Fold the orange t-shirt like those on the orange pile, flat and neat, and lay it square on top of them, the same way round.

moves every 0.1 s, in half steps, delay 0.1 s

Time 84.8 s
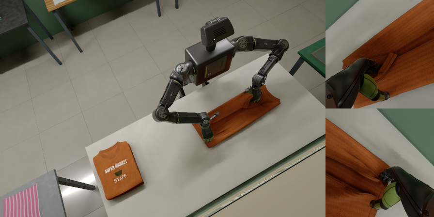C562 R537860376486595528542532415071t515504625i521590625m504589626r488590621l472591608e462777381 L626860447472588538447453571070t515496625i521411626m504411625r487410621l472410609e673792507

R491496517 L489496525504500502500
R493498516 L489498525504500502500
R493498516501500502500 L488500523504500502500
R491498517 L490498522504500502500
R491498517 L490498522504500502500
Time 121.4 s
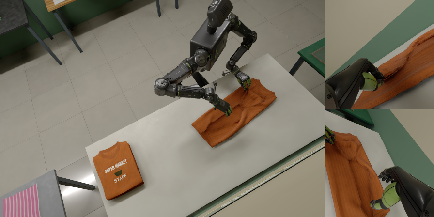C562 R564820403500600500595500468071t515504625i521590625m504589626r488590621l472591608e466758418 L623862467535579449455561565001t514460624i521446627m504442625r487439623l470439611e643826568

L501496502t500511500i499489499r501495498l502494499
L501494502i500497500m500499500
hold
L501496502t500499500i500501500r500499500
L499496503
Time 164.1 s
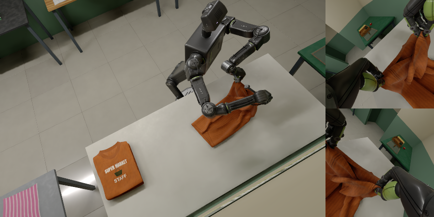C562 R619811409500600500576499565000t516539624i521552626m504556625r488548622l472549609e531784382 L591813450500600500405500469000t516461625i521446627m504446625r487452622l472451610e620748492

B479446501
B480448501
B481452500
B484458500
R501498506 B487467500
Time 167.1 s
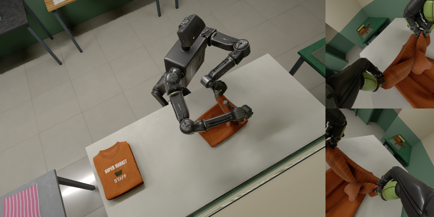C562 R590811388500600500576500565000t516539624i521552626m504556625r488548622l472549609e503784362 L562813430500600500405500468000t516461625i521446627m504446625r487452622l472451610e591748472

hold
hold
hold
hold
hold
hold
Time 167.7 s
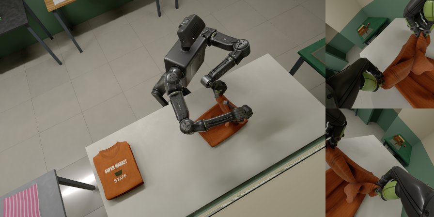C562 R590811388500600500576500565000t516539624i521552626m504556625r488548622l472549609e503784362 L562813430500600500405500468000t516461625i521446627m504446625r487452622l472451610e591748472

hold
hold
R503492510 L503492510
R506486515 L507486517
R508482521 L509482520
R509482523 L509482523
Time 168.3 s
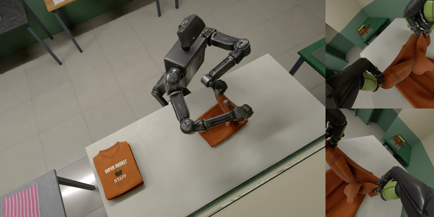C562 R591810390500600500576500565000t516539624i521552626m504556625r488548622l472549609e504783362 L563812431500600500405500468000t516461625i521446627m504446625r487452622l472451610e593747474

R511484523 L510484524
R512484525 L511486526
R513486527 L513488527e511476523
R513488530 L514490529e505464525
R516494535 L516492535e509470527
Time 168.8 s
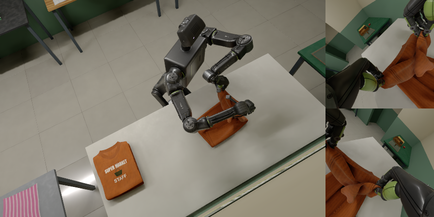C562 R595806396500600500576500565000t516539624i521552626m504556625r488548622l472549609e509782364 L567808437500600500405500468000t516461625i521446627m504446625r487452622l472451610e596741479

R518496538 L516496539e511474531
R520498542 L520500542e511472535
R520500542 L520500542e519492533
R513500534 L515500533e521506525
R507504524 L509504523e514508513
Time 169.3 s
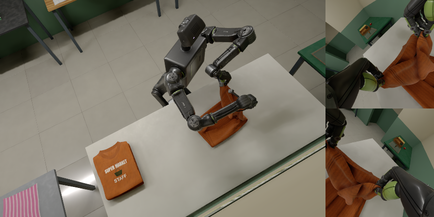C562 R599806405500600500576500565000t516539624i521552626m504556625r488548622l472549609e515782366 L571808446500600500405500468000t516461625i521446627m504446625r487452622l472451610e599737487

R499516510 L499516510
R491530501 L491530501
R487540494 L488540495
R488542491 L486542492
R488538491 L488538491
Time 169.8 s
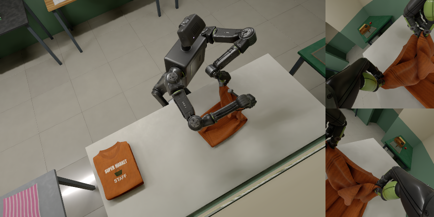C562 R599812407500600500576500565000t516539624i521552626m504556625r488548622l472549609e514785366 L571814448500600500405500468000t516461625i521446627m504446625r487452622l472451610e601741485

R487532489 L487532489e498540476
R487528489 L488528486e504554479
R486528487 L486528487e501558478
R484526484 L485526486e500558479
R482524485 L484524484e498558480
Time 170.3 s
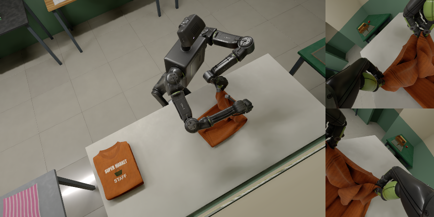C562 R595823403500600500576500565000t516539624i521552626m504556625r488548622l472549609e507790365 L567824444500600500405500468000t516461625i521446627m504446625r487452622l472451610e600755477

R482522485 L483522482e493556481
R484520484 L483520482e493552483
R483518482 L484518484e488538484
R484516484e478500494 L482518485
R482514485e481498495 L484516484e487520482
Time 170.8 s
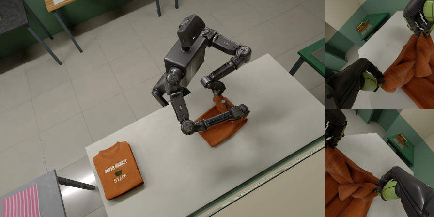C562 R591829398500600500576500565000t516539624i521552626m504556625r488548622l472549609e503792364 L563830439500600501405500468000t516461625i521446627m504446625r487452622l472451610e598766474

R484510484 L484512484498500501500e488524486
R485514486 L485512486e488522486
R489508488 L489508488e487514489
R493504495 L492504493e491508492
Le495502496
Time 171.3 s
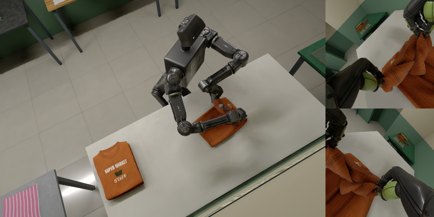C562 R587832393500600500576500565000t516539624i521552626m504556625r488548622l472549609e498792362 L559834434500600500405500468000t516461625i521446627m504446625r487452622l472451610e594771470

hold
R499496503 L500498504
hold
hold
hold
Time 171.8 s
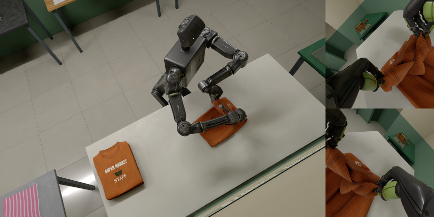C562 R587833393500600500576500565000t516539624i521552626m504556625r488548622l472549609e497793362 L559834434500600500405500468000t516461625i521446627m504446625r487452622l472451610e594771469

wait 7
R502498503 L502498503 B500499500
R503498505 L503498505 B499498500
R505498504 L505498504 B498498500
R506498506 L506498506 B498497500
R508496509 L507498508 B498496500
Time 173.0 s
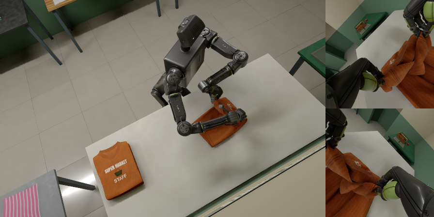C562 R587833393500600500576500565000t516539624i521552626m504556625r488548622l472549609e497793362 L559834434499600500405499468000t516461625i521446627m504446625r487452622l472451610e594771469

R509496508 L509498508 B497494500
R511498507 L511498507 B496494500
R512498509 L512498509 B496493500
R515498510 L516498512 B496492500
R519498512 L519498512 B495491500
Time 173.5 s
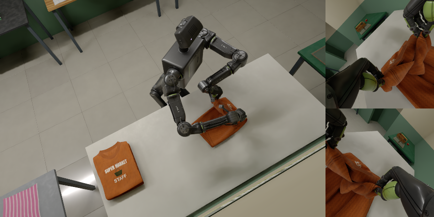C562 R587832393500600500576500565000t516539624i521552626m504556625r488548622l472549609e497793362 L559834434499600500405499468000t516461625i521446627m504446625r487452622l472451610e593771470

R519498512 L519498512 B495491500
R519498512 L519498512 B494491500
R521498513 L521498513 B494490500
R522496515 L522498515 B493489500
R523496516 L522496515 B493488500
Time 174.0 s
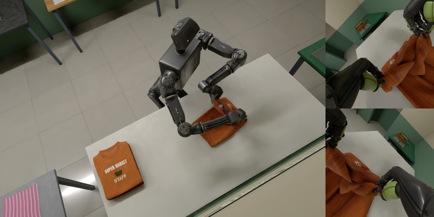C562 R588833393500600500576500565000t516539624i521552626m504556625r488548622l472549609e498794361 L559834434499600500405499468000t516461625i521446627m504446625r487452622l472451610e591770472

R525498515 L524498514 B493487500
R525498515 L525498515 B493487500
R527498514 L526498517 B492486500
R528498516 L527498519 B492486500
R527496519 L528498516 B492486500
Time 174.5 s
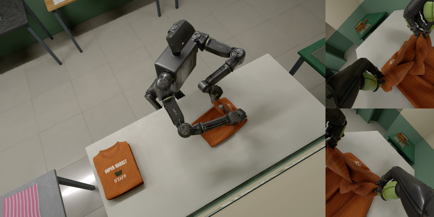C562 R587833393500600500576500565000t516539624i521552626m504556625r488548622l472549609e498794360 L559834434499600500405499468000t516461625i521446627m504446625r487452622l472451610e589769475

R527496519 L528498516 B492486500
R529498518 L529498518 B492485500
R531498517499500498500 L529498518 B492485500
R531498517 L531498517 B491485500
R528498516 L531498517 B491485500
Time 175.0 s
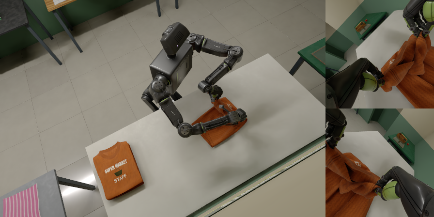C562 R588833393500600500576500565000t516539624i521552626m504556625r488548622l472549609e498794360 L559834434499600500405499468000t516461625i521446627m504446625r487452622l472451610e586768477

R529498518 L529498518 B491485500
R529498518 L528498516e514486529 B492485500
R529498518 L529498518e512488528 B492485500
R530496515 L529498518 B492485500
R528500516 L528500516 B491486500
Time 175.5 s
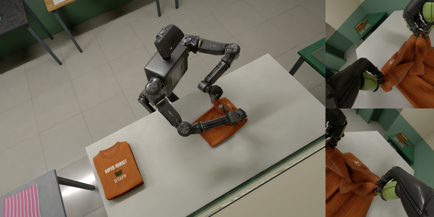C562 R588833392500600500576500565000t516539624i521552626m504556625r488548622l472549609e497793362 L559835434499600500405499468000t516461625i521446627m504446625r487452622l472451610e581765482

R528494516 L527496514 B491486500
R526498517 L525498515 B492486500
R525496515 L525498515 B493486500
R526498513 L526498513 B493487500
R524498514 L524498514 B493488500
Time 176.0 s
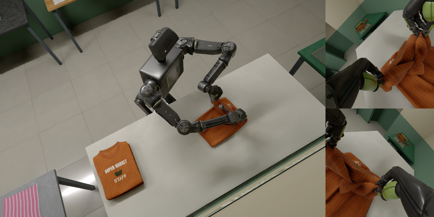C562 R587833392500600500576500565000t516539624i521552626m504556625r488548622l472549609e497791364 L559834434499600500405499468000t516461625i521446627m504446625r487452622l472451610e577765485

R522496515 L521498513 B493488500
R520496514 L520498514 B493489500
R519498512 L519498512 B494489500
R518498511 L518498511 B494490500
R517498509 L519498510 B495491500
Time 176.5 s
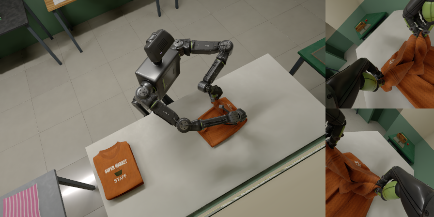C562 R587833393500600500576500565000t516539624i521552626m504556625r488548622l472549609e496790368 L559834434499600500405499469000t516461625i521446627m504446625r487452622l472451610e571764489

R516498507 L517498509 B495491500
R515496510 L514498508 B495492500
R511496507 L511498507 B496493500
R508496507 L508496507e501492509 B497494500
R508498507 L508498507 B497495500
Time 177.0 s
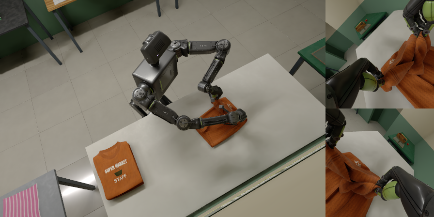C562 R587832392500600500576500565000t516539624i521552626m504556625r488548622l472549609e496788370 L559834434499600500405499468000t516461625i521446627m504446625r487452622l472451610e568764490

R506498506 L507498505 B497496500
R503496505 L505498504 B498496500
R502496503 L502498503 B499497500
R500498500 L501498502 B499498500
hold
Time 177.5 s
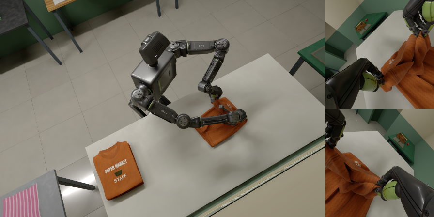C562 R587833392500600500576500565000t516539624i521552626m504556625r488548622l472549609e496787372 L559834434499600500405499468000t516461625i521446627m504446625r487452622l472451610e566763491

hold
hold
hold
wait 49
R491502496502500499500 L493502495
R486508492 L487508489501500497500
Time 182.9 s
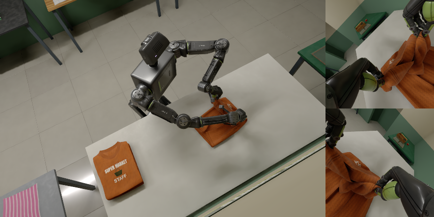C562 R587833392500600500576500565000t516539624i521552626m504556625r488548622l472549609e495787372 L559834434499600500405499468000t515461625i521446627m504446625r487452622l472451610e566763491

R483512487502500496500 L482512485501500495500
R480514486502500496500 L481514483
R478514483502500496500 L478514483501498495500
R479516484502500496500 L478516483
R478516483504500495500 L477516481501500495500
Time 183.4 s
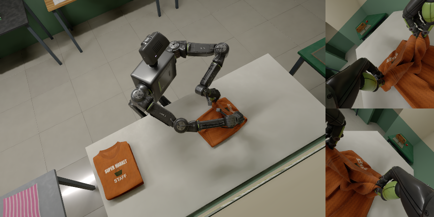C562 R584836389503600502576497565000t516539624i521552626m504556625r488548622l472549609e491792367 L555838430503600501405503468000t515461625i521446627m504446625r487452622l472451610e565766484

R476518482 L475516480501500495500
R475518480503500498500 L472518479501500495500
R475518480504500495500 L474518478501500495500
R475518480504500495500 L474520478501500495500
R472520479504500495500 L473520477501498495500e480514454
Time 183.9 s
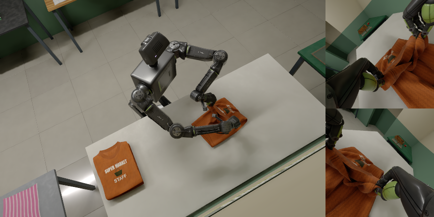C562 R579842384506600505576492565000t516539624i521552626m504556625r488548622l472549609e484798361 L549843424508600503406508468000t515461625i521446627m504446625r487452622l472451610e562771473

R471518478504500495500 L470520476503498494500
R471518478504500495500 L470518476502500492500
R472518479504500495500 L468518477501500495500
R472520479504500495500 L469518479501498495500
R472518479504500495500 L471518478501498495500
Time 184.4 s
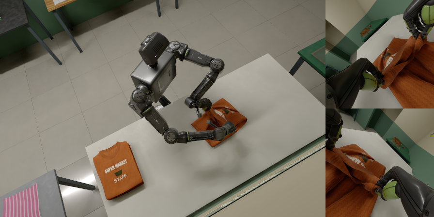C562 R571848377511599509575485564000t516539624i521552626m504556625r488548622l472549609e473805354 L541850417514599505407515467000t515461625i521446627m504446625r487452622l472451610e554777459

R472516479504500495500 L471518478501500495500
R472516479 L470516476501500495500e473530469
R473514481503500498500 L471514478501500495500e471542473
R474512483504500495500 L472514479501500495500e473534477
R474514483504500495500 L476514482500500496500e470520471
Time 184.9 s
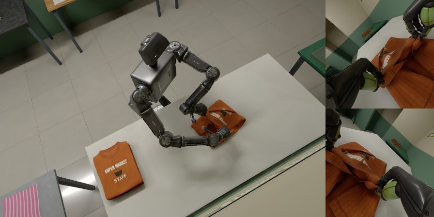C562 R564853371515598513575480564000t516539624i521552626m504555625r488548622l472549609e465809351 L534854411519598507408520467000t515461625i521446627m504446625r487452622l472451610e546786450

R477512484502500496500 L476512482500498496500e472508472
R478510485503500498500 L475512485500498496500e469508470
R479508487503500498500 L476510486501500497500e471506473
R480510489502500496500 L479508487501500497500e473506477
R482508489 L481506488501500497500e474508478
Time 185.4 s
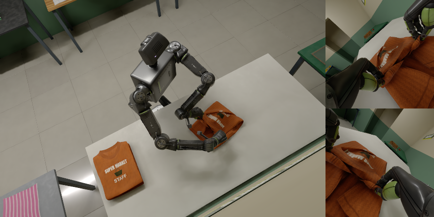C562 R559856367518597516574476563000t516539624i521552626m504555625r488548622l472549609e459811349 L528858406522597508409524466000t515461625i521446627m504446625r487452622l472451610e540787444

R485506490502500499500 L485506490501500497500e478506483
R491502496 L491504496
hold
L499498503
hold
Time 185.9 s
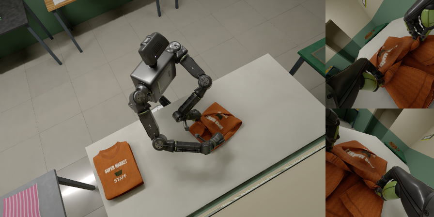C562 R556858364519597517574474563000t516539624i521552626m504555625r488548622l472549609e456813349 L525860403524597509409526466000t515461625i521446627m504446625r487452622l472451610e536788441

R499496503
R499494503 L499496503
R505486504 L504488502
R510478506498500501500 L507478505499498503500
R516472507497498502500e520478498 L513470506e516474507
